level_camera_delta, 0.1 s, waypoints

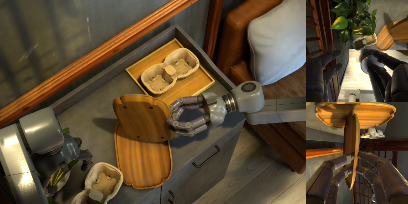R 59 1461 704, -95 19 -26, 26 -2 -97, 0, tips 22 -10 175, 22 9 175, -22 3 173, -22 -15 176. L -233 1235 451, 0 100 0, 78 0 62, 86, tips 22 53 176, 22 -52 176, -22 -52 176, -22 52 176. Camera 2431, 0 88 47, 100 0 0

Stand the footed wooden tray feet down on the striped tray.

R499514486524485494500t500524487i500464478m500472483r500537479 L499501501500500500501i500500500m500500500r500500500
